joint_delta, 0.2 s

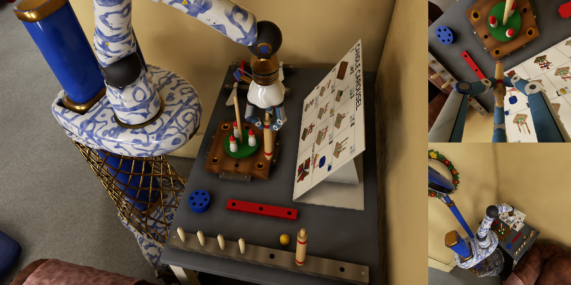R joints 22 22 39 113 -18 51 -20, 460 74 1012, 0 -1 -100, 69 73 -1, 15, tips 0 -15 146, 13 8 146, -14 8 146. Torso joints 579. Base. Camera 758 -490 1694, -43 49 -75, 84 52 -14

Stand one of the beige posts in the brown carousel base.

R448472519532519494564485t500515492i480488487m520489488 B500500500
